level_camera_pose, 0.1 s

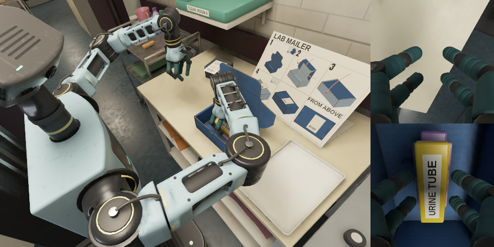R 56 621 532, 0 100 0, -82 0 -57, 43, tips 19 -30 131, 19 29 131, -19 30 131, -19 -29 131. L -100 461 706, 0 100 -1, -58 -1 -82, 23, tips 19 19 131, 19 -19 131, -19 -19 131, -19 19 131. Base. Camera 673, -13 73 67, 98 17 0
R514655383500600500418500443043t500500500i500500500m500500500r500500500 L475615427500600499442499418023t500500500i500500500m500500500r500500500 B500500500

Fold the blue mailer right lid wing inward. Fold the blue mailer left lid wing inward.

R514648381499600501418500443043r500499500 L475615427499600499442499418023r500501500
